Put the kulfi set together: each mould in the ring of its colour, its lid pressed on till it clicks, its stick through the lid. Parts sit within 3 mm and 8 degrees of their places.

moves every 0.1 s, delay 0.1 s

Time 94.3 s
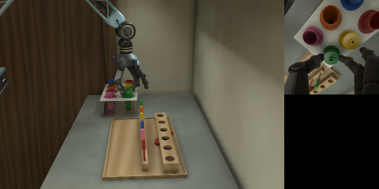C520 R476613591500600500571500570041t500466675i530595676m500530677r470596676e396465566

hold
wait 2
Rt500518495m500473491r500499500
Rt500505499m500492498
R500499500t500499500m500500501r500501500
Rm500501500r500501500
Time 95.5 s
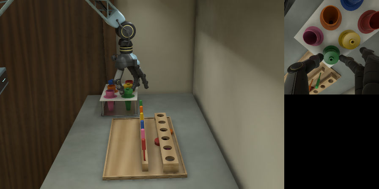C520 R476613591500600500571500570048t500462675i530595676m500533677r470596676e395465566

Rt500499500i500510495m500503500r500509495
R500495499i500519489r500517490
R500488499t500499501i500520488m500503501r500522486
R500482498500497499500i500518488
R501482497499493499500i500511492r500512491
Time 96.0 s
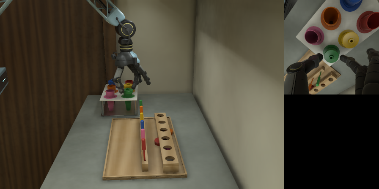C520 R476610591500600500571500570054t500460675i530614666m500537678r470614665e395464566

R502487494499488499500i500508494r500507494
R503492492498485499500t500501500i500505496m500499500r500505495
R503496491498483498500t500504500m500496500
R503498491498482498500t500508500m500492500
R503499492499482498500t500510500m500490500
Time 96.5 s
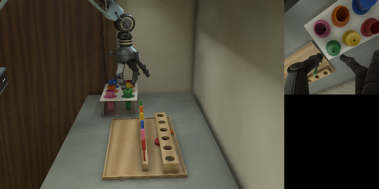C520 R477605588503600498552500586051t500462676i530625657m500536678r470624657e392461562

R504499491499482498500t500512500m500489500
R503499491499482498500t500505499i500499500m500493498r500499501
R503499491499482497500t500501500i500500499m500499500r500501500
R503499490499482497500t500502500i500501499m500498500
R503500490500482498500t500504499i500503497m500495499r500499501
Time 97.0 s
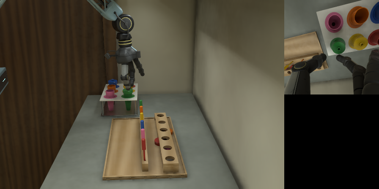C520 R479605583508600498521500598031t500471676i530621661m500525677r470625656e392459556

R503500491500483498500t500513496i500501499m500481493r500495504
R503500491500483497500t500501500i500504497m500500501r500499500
R503499491500482497500t500502500i500504496m500499501r500501500
R503499490500482497500t500496502i500505496m500509504r500503498
R504499490500482498500
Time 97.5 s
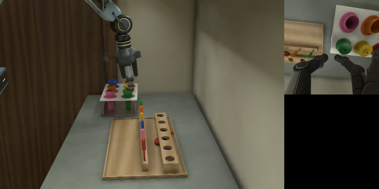C520 R481605579512599501489500599018t500477675i530623658m500519677r470624658e393458549

R503499490500482498500m500504501
R503499490501482498500
R503499490501483498500
R503499490501483498500
R503500491501482498500
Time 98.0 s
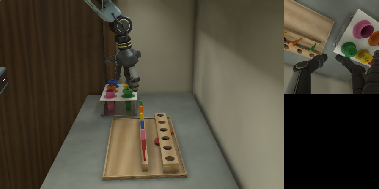C520 R483604574515599506459500591025t500475676i530625657m500523678r470625657e394457539

R504500490502482497500
R504500490502482498500e503501478
R504499489502482497500
R504499490503483497500
R503500488505484496500
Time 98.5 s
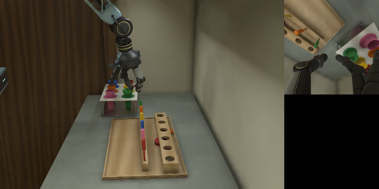C520 R485604569516598514431501573025t500475676i530625657m500523678r470625657e396457528

R503501487506484495500
R503501488508486494500
R503501490509489494500e501508456
R503501489510491494500e501510454
R502502491511492494500
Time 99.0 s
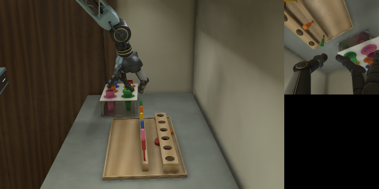C520 R487604564519593530416500554025t500475676i530625657m500523678r470625657e397460508

R502502491511494494500
R503502490512495493500
R502502491512496493500
R501503491513496494500
R502503492514497494500
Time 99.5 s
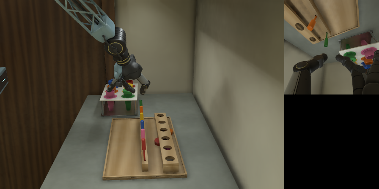C520 R488605560525583549411501545025t500475676i530625657m500523678r470625657e397469482

R502503491515497493500
R502503491515497493500
R502503491515496493500
R502504493514497494500
R502505493513497495500
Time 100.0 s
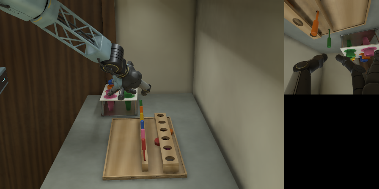C520 R489605556530566569408501540025t500475676i530625657m500523678r470625657e395492450

R501504494512497495500
R501506495511498496500
R501507496508499497500
R501508498505499498500
Re497523490
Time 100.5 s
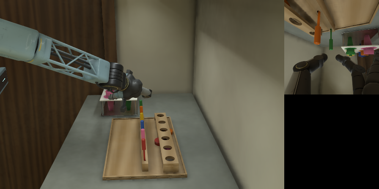C520 R490607554531551580407500537025t500475676i530625657m500523678r470625657e391520430

R500503500
hold
hold
hold
hold
R501507502500500499500e501509498
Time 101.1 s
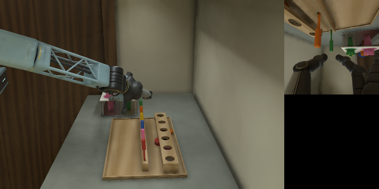C520 R491608553531550581407500536025t500475676i530625657m500523678r470625657e390526428

R502514504499501498500t500501500m500498500e503518497
R502518503499501498500t500505500m500495500e503523496
R501516502m500495500e502521496
R500511500t500505500m500495500
Rt500505500m500495500
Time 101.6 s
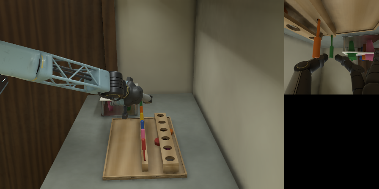C520 R491615555533550580407503537018t500478676i530625657m500519678r470625657e391534426

Rt500504500m500495500
Rt500504500m500495500
Rt500501500m500498499
Rt500503499i500497502m500494497r500498501
R500498500t500506497i500493506m500490495r500495505
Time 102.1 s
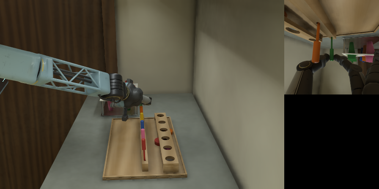C520 R491616554533550580407502537010t500482676i530625657m500515679r470625657e391535426

R500492500t500507497i500493506m500488495r500493506
R500485500i500492506r500492506e496498498
R500475501i500492506r500492506e493498496
R501470500i500492506r500492506e492495496
R504472500498501501500i500492505r500492505e498483503
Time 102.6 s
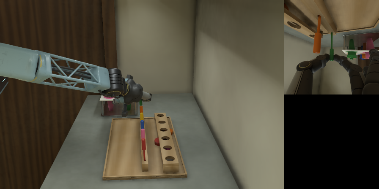C520 R491610555533550580407502537008t500483675i530615665m500514678r470615665e389534425

R509481501495503502500i500492505r500492505e505468512
R515491502491505505500i500492505r500492505e514452525
R520496501488507507500i500492505r500492505e520443537
R524498501486507508500t500507498i500492504r500492504e523440546
R525499501486508508500e524439554
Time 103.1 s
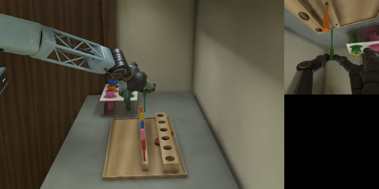C520 R497602555535561572410501543008t500483675i530603673m500514678r470603673e393516434

R525499502486509508500e523441560
R525498501485509509500i500497501r500497501e522448562
R525499499486509509500e521457562
R526499495487510509500e519465559
R524501490488512509500e517474553
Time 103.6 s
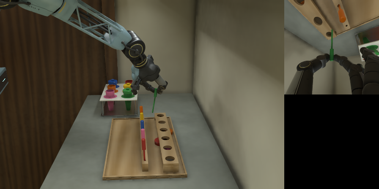C520 R510603554533580550416500555007t500483676i530595676m500514678r470596676e404491461

R523501486489513509500
R522502480491514508500
R521503476492515507500
R518504470493517507500
R517505468495517506500
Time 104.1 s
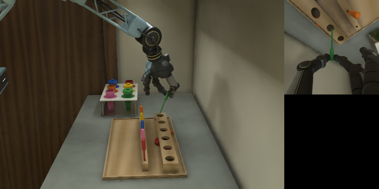C520 R522604546529591529431499572007t500483676i530595676m500514678r470595676e411484481

R516505465496518505500
R515506463497518504500
R514505462497518504500
R514506462497517504500
R515506462498517505500
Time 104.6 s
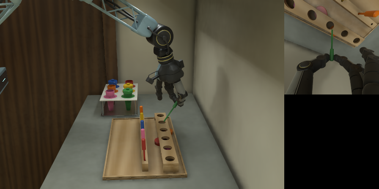C520 R530606528526595514457499590007t500483676i530595676m500514678r470595676e415485488

R515506463498517505500
R515505463499518505500
R515505462499518504500
R515508462499517504500
R515510462499517504500
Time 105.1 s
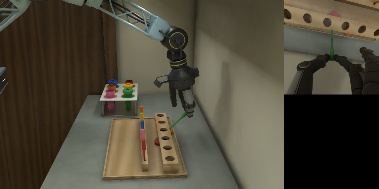C520 R538609508520598505487498599007t500483676i530595676m500514678r470595676e420492490

R514515464500517505500
R513519467500515504500
R509520478500510502500
R505516490499505501500
R501508497
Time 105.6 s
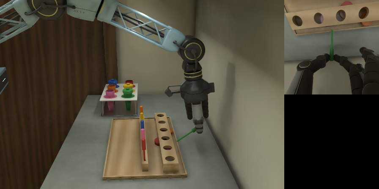C520 R545617492514599501513498599007t500483676i530595676m500514678r470595676e428505489

R500504499
R499502499
hold
hold
hold
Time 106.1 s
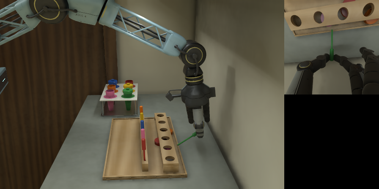C520 R545620491513599499515499599007t500483676i530595676m500514678r470595676e429507490

R499505497501500501500
R498510496501501503500
R498512495501501503500
R499508496501501503500
R497506496501501504500
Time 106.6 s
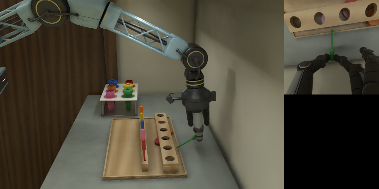C520 R545623489510599500515498599007t500483676i530595676m500514678r470595676e430510489

R496506497501502505500
R495505497501502505500
R494505496501502506500
R493506495501503507500
R494508495501503508500
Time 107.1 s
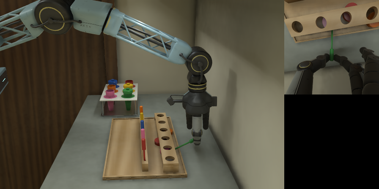C520 R542626488502600502518498598007t500483676i530595676m500514678r470595676e432516489

R493507495501503508500
R491507495501503508500
R492506495501503507500
R492505496502503507500
R492505497502503507500
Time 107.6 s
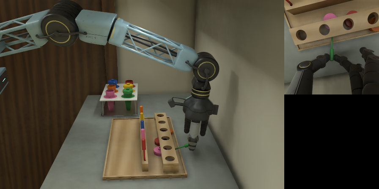C520 R538629485489599504524499597007t500483676i530595676m500514678r470595676e436526490

R492505497501503506500
R494504497501502505500
R495503497501501504500t500507497m500490497
R496503498501501503500
hold
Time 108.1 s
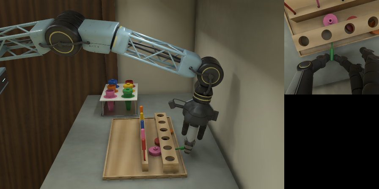C520 R535631483480598507528499596008t500483676i530595676m500514678r470595676e437533490

R498500499
hold
hold
hold
hold
R502498501500502499500
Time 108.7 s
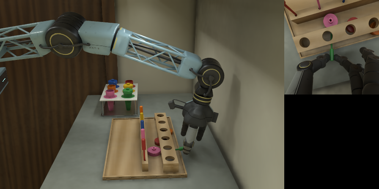C520 R534632483479597508529499596007t500484675i530595676m500515678r470595676e438534490

R505496504499503497500m500488495
R507495509499503495500
R507495514499501494500
R507494519499500494500
R507494523498498494500
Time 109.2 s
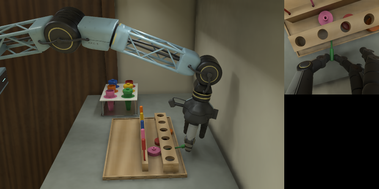C520 R536630486485599507532498595007t500484675i530595676m500514678r470595676e437529490

R508495524498498494500
R507496522499498495500
R504497516
R500498512
R497501507
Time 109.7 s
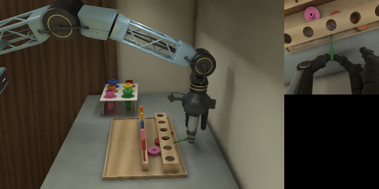C520 R540628497493600505529498596007t500484675i530595676m500514678r470595676e436521494

R495502504501501502500
R494503502501502504500
R493505503502502506500
R493505504502502506500
R492506504502502506500
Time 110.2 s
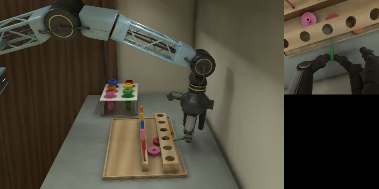C520 R537629499488599506531498595007t500484675i530595676m500514678r470595676e436522495

R492505504502502505500
R492504504501502505500
R493504503501502505500
R495504503501502504500
R496503502501501503500
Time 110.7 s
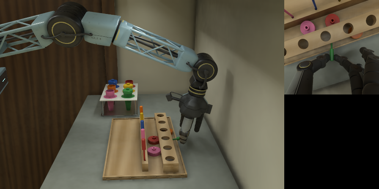C520 R533632501479597509535498594007t500484675i530595676m500514678r470595676e438527496

hold
R499500501
hold
hold
R500500500500501500500
hold
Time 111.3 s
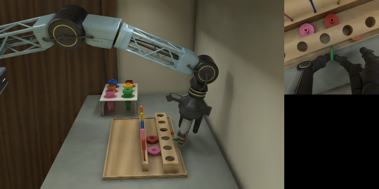C520 R532633502477597510535498593007t500484675i530595676m500514678r470595676e438529496

hold
R501498501500501499500
R503496502499502497500
R507493505498502495500e494486498
R510491509497501492500
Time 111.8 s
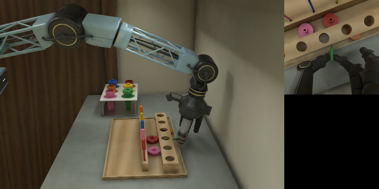C520 R533632502479597510537498593007t500484675i530595676m500514678r470595676e438527496

R512490514497500490500
R513488518496500489500
R513488521496499488500
R513488521496499488500
R511489520496499489500
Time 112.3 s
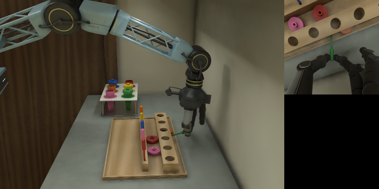C520 R539627509495600505538497593007t500484675i530595676m500514678r470595676e435516499

R509490517497499490500
R506493513498499493500
R504495508498499495500
R502498504
hold
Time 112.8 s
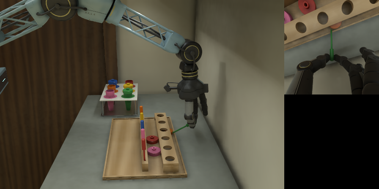C520 R543623517510600500536497593007t500484675i530595676m500514678r470595676e432506504

R500499500
hold
hold
R499501500501500500500
R499503501502500501500
R498505502502500503500
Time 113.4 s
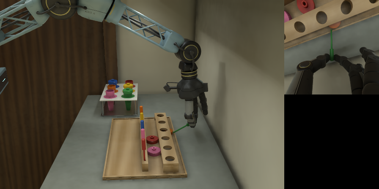C520 R544623518511599500535496593007t500484675i530595676m500514678r470595676e432506504

R497505503502500504500
R495505505502500505500
R493505505502501506500
R493506506502501507500
R493507506502501507500
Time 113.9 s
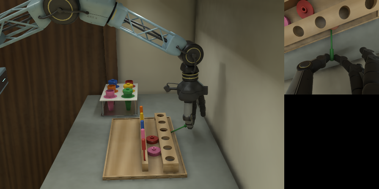C520 R541625519504600503536496593007t500484675i530595676m500514678r470595676e434510504

R492507506502501508500
R492507506503501508500
R492507507503501507500
R491507507503501507500
R491505507502501507500
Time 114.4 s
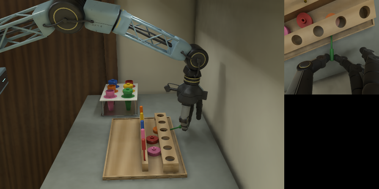C520 R537629522491599507538497592007t500484675i530595676m500514678r470595676e437517505

R492505506502501506500
R493505505502501506500
R493504504502501505500
R494504504501500504500
R495503504501500503500
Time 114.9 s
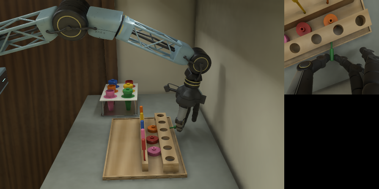C520 R533631525480597511540498592007t500484675i530595676m500514678r470595676e439523506

R497502503
R498501501501501502500
hold
hold
hold
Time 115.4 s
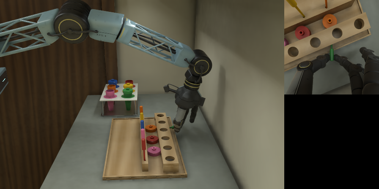C520 R531632527477596512541498591007t500484675i530595676m500514678r470595676e439525506

R503498500499499498500
R507496499498498495500
R510492499497497491500
R513488500496496488500
R513485502495495486500
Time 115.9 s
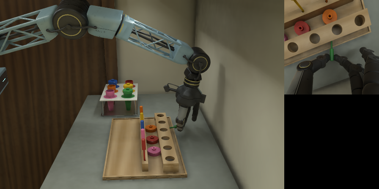C520 R534631526485598509538497593007t500484675i530595676m500514678r470595676e438522506

R513484504495494485500
R512484507496493485500
R512483509496492485500
R508481513497490486500
R504477516498488488500
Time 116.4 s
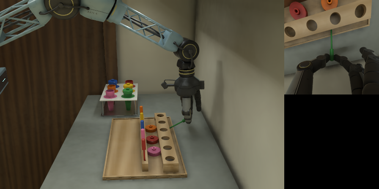C520 R542623529510600501525496597007t500484675i530595676m500514678r470595676e433506508

R499473518499486491500
R497471520499485493500
R494473521500485494500
R491477521500485495500
R486483520500484496500
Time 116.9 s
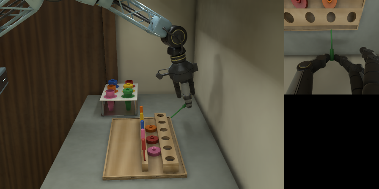C520 R540610539523597505500495600007t500484675i530595676m500514678r470595676e425492508

R482487521500483497500
R479489521501483498500e487486487
R479490521501483498500e488488486
R479491521500483498500e488489487
R479491522500482498500e489490488
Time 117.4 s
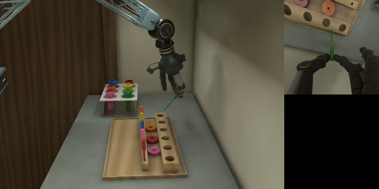C520 R531603550526596512470496595007t500484675i530595676m500514678r470595676e418483504

R479491521501482498500
R479490520501482498500
R479490520501483498500
R479490522502483498500
R479491521502483498500
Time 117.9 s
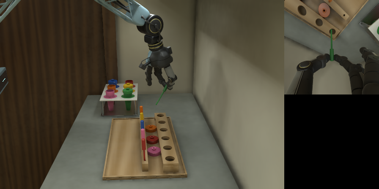C520 R520598561526594521442498581007t500484675i530595676m500514678r470595676e413478498

R478490520502482498500
R475489522504483497500
R472488523507485495500
R468487522510488493500t500505498m500487495
R466486520512491492500
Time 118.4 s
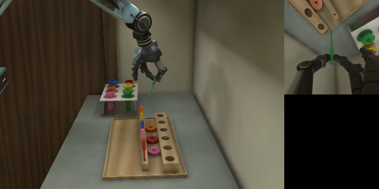C520 R507593572524591535421498561007t500484675i530595676m500514678r470595676e408476490

R467487518514495492500
R468489516516497492500
R469490515517499492500
R469490514517500491500
R469490514517501491500
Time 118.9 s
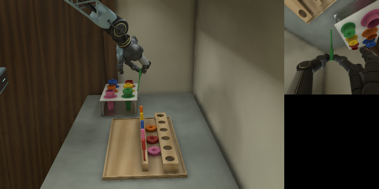C520 R490586581534575557416496555007t500483675i530595676m500514678r470595676e398474473

R470491514517501492500
R472493512516501492500
R475497511514500493500
R482502509510500495500
R491507505506500497500
